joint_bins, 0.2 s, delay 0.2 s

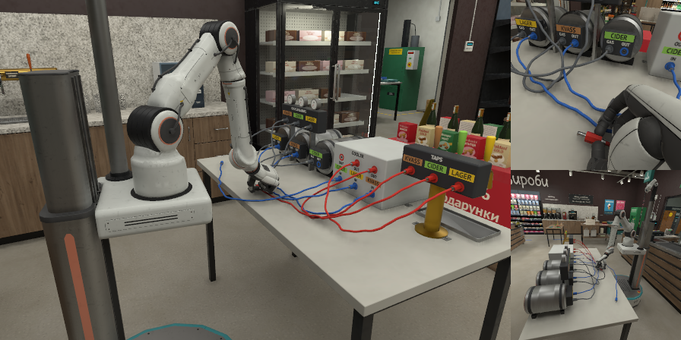R joints -35 42 129 3 -44 56, 470 380 800, -7 49 -87, 99 17 1, 0, tips 21 58 153, 26 87 155, 9 62 91, -14 58 81, -31 59 74. Torso joints 591. Base. Camera 44 -959 1362, 28 91 -32, 95 -30 -1

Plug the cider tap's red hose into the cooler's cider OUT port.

124 115 134 138 136 123 0 128 128 128 128 127 128 128 128 127 128 129 128 128 128 128 128 128 128 128
